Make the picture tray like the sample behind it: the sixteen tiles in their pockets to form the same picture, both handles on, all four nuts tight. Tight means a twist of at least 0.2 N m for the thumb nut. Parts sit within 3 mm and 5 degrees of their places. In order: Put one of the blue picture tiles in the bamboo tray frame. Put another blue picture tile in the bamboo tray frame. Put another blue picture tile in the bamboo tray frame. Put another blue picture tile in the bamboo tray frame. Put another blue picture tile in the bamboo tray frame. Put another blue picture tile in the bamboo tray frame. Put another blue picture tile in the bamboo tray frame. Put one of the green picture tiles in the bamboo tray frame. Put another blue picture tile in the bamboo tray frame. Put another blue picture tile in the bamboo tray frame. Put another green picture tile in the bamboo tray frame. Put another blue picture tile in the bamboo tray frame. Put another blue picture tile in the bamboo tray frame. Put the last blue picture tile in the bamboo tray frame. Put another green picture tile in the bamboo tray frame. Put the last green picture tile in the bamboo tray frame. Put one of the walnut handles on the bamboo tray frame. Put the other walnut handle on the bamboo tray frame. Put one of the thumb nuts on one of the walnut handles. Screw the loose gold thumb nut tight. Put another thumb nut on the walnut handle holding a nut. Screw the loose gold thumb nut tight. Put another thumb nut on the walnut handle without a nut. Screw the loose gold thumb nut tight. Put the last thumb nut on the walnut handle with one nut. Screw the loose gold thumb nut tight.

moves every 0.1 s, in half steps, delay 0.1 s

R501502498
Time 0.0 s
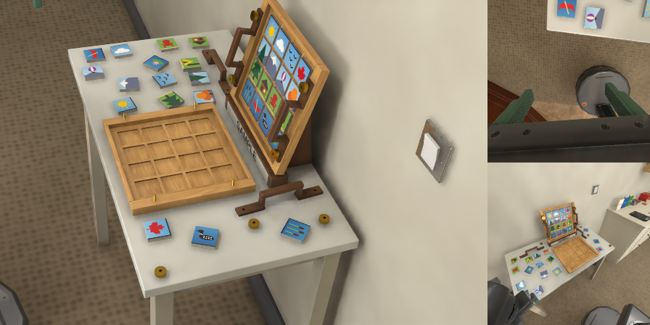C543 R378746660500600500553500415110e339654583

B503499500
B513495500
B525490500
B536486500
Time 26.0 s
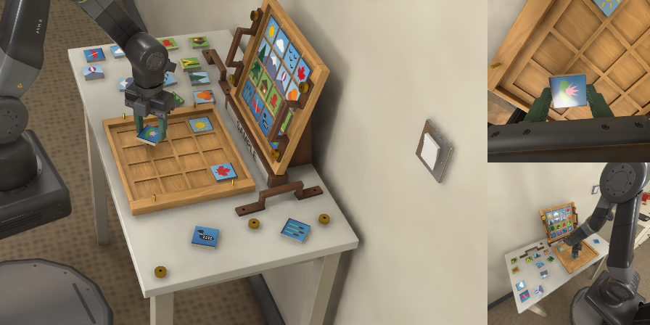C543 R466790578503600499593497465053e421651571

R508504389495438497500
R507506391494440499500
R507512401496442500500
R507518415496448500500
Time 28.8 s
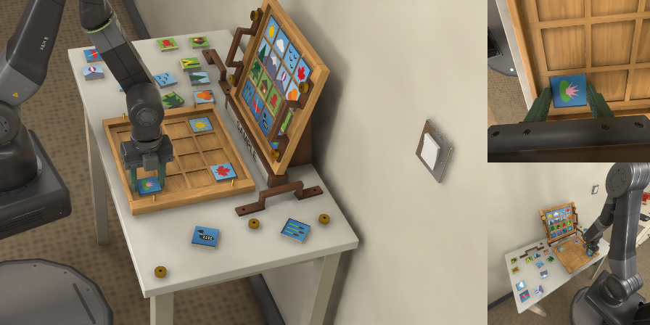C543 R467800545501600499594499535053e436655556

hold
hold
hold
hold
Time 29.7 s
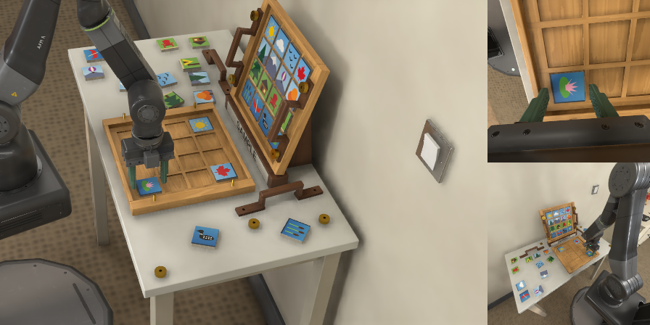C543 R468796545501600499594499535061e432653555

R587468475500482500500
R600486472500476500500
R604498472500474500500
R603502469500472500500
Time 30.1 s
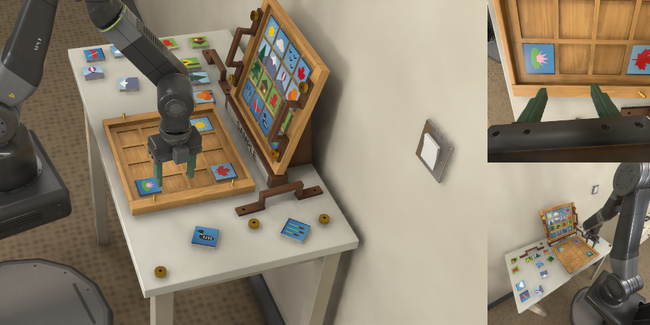C543 R486788539501600500588499547066e434654551

R603504469500472500500
R603504469500472500500
R604504472500472500500
R602504471498472499500
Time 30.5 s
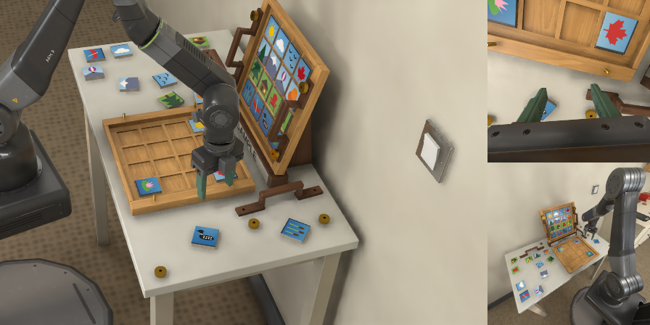C543 R509788533500600500576500565066e448662547

R602504471498472499500
R603504469501472498500
R603508469501472498500
R600512472501474498500
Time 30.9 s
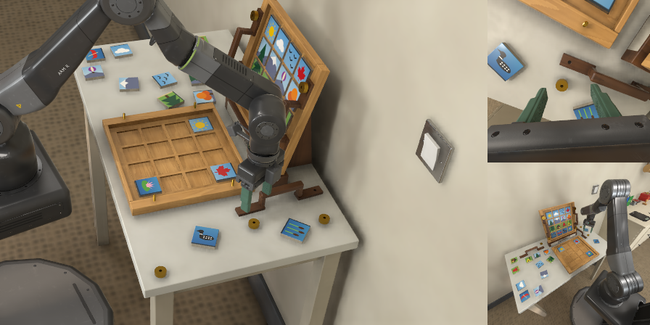C543 R533788526500600500560500580066e461674544

R587524475500474500500
R569536480500476500500
R541540488499484497500
R512534497499492497500
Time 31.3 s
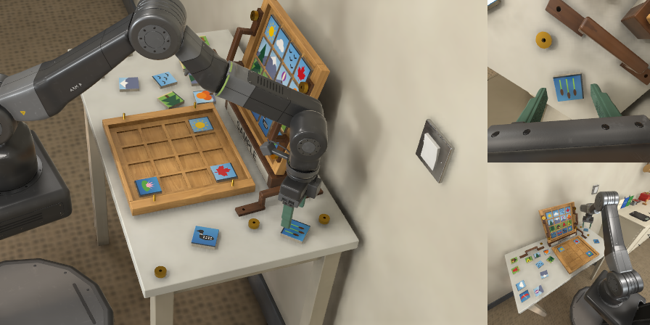C543 R552792520499600500543500590066e474690541

R500520500
R497508501
hold
hold
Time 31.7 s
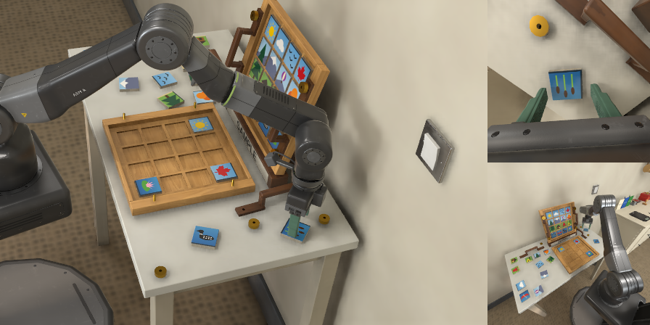C543 R554797520500600500540500592066e477693541

hold
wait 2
R496500500
hold
hold
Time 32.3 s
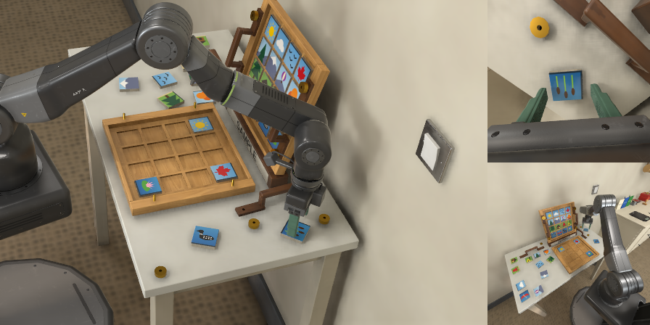C543 R554797520500600500540500592066e476693541

hold
R496518498
R493532497500502500500
R495530497
R496516498
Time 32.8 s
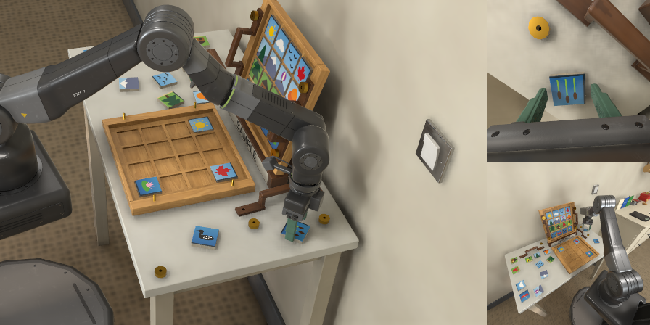C543 R553801519500600500541500591066e477694540

R497508501
R497504501
R497502501501500498477
R498502499
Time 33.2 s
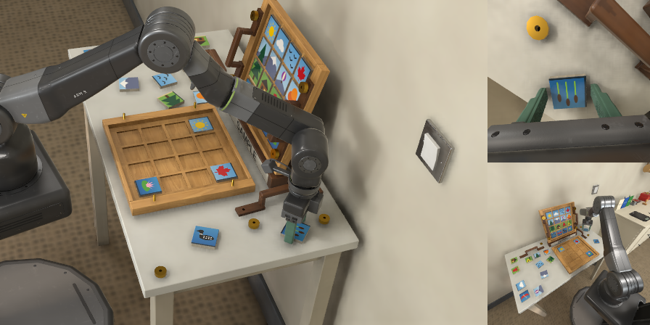C543 R553802519500600500541500591066e478695540

hold
hold
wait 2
R496486500
R489468499
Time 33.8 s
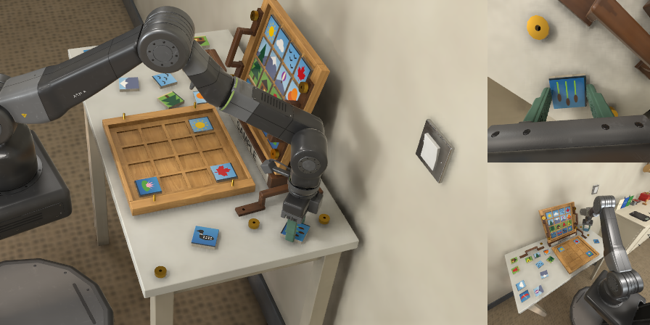C543 R553802519500600500541500591053e477694540

R461454495
R430454493
R408466507
R399482525
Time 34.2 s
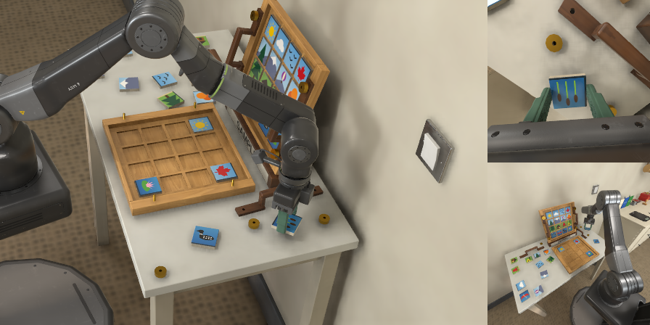C543 R545793518501600500541499591053e470684540

R401494542499498502500
R406500553499496502500
R410502564502490501500
R413502567502482501500
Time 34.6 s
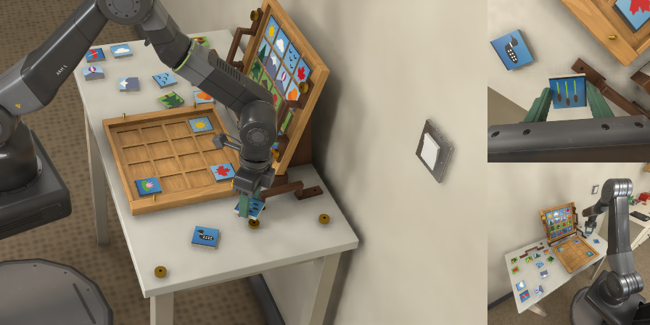C543 R524790526501600500539500592053e457670544

R417502572502478501500
R419502572503476499500
R421504573503474499500
R420504575503476499500
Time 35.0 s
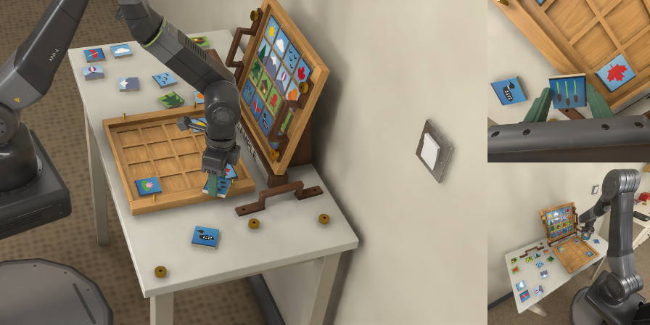C543 R505790542501600501524499597053e446661552

R420502575502476501500
R420502575502476501500
R422504576503476499500
R421504573503476499500
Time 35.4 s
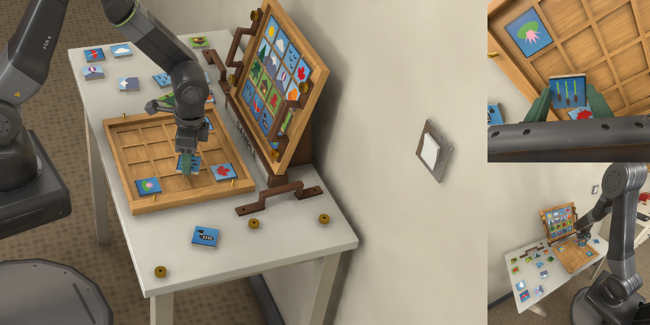C543 R487790559501600502505498600053e435655560

R419502572503476499500
R419502572501476498500
R417504572501474498500
R417508567503476499500
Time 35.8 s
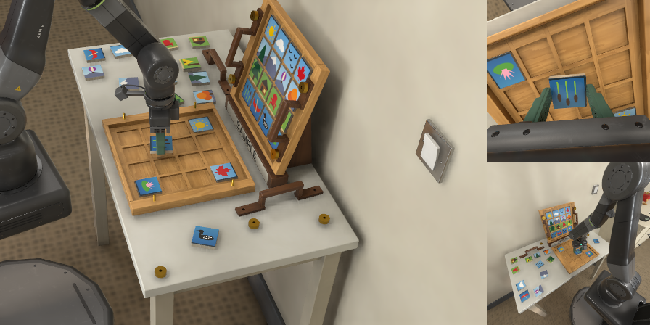C543 R470790575502600503486497599053e424651567

R423512559503478499500
R434518551502478501500
R460524532502484501500
R485528513502492501500
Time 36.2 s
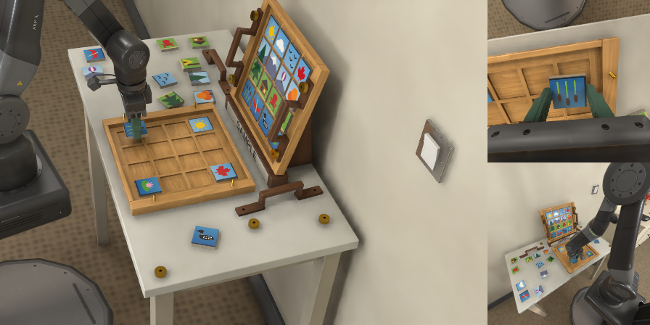C543 R453792588503600504468497595053e415650574

R496522503
hold
hold
hold
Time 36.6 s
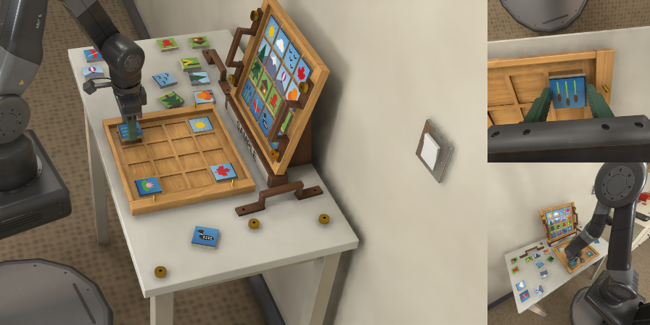C543 R451796590502600505465496594053e417651578

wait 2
R501506498
hold
R500504500
hold
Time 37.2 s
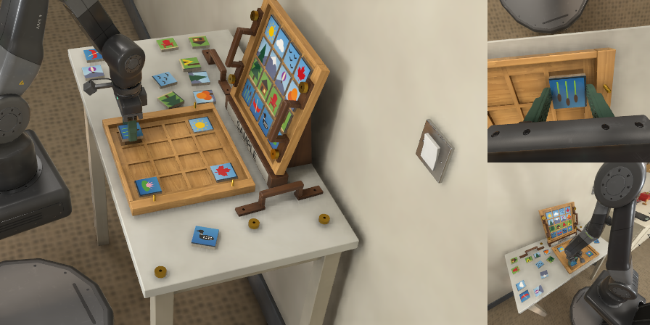C543 R451796590502600505465496594053e417652578

hold
R500514500
R498522499
R498518499
R497510496
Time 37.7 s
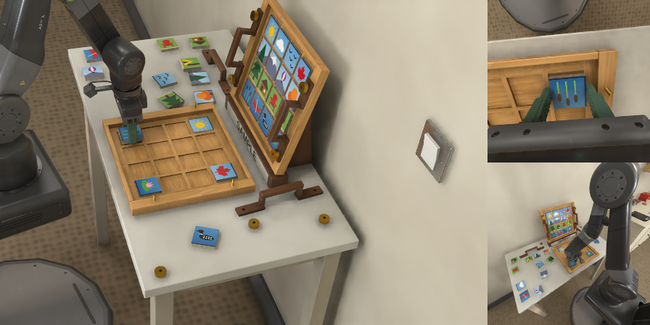C543 R451798590502600505465496594053e419653579

R496506494
R496504494
R499506497
R499508497495500502500
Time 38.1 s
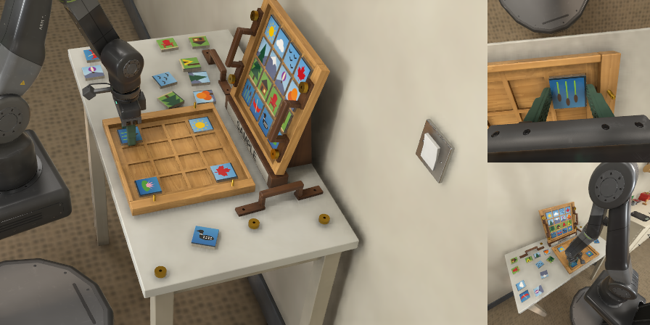C543 R450799589502600505465496594053e420653580

R500508500492500503500
R500508500495500502514
R500506500497500501508
hold
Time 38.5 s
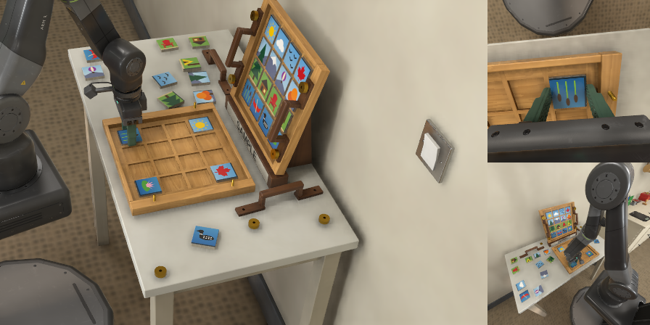C543 R450800589501600501465499594053e420654582

hold
hold
hold
hold
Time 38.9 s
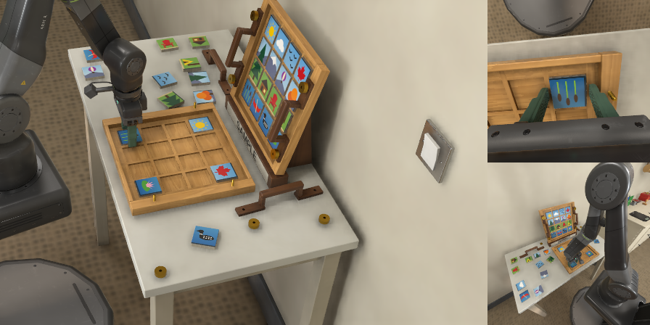C543 R450800589501600501465499594061e421654582

hold
R503488504
R507472512500500500505
R518472542
R529478574
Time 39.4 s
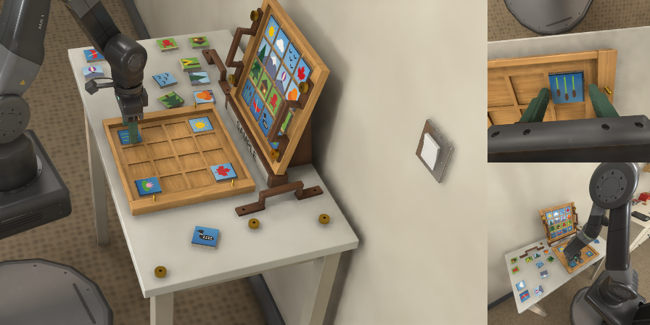C543 R451796590501600501465499594061e418652579

R532488592
R527496601
R517502605
R503504605500498500500
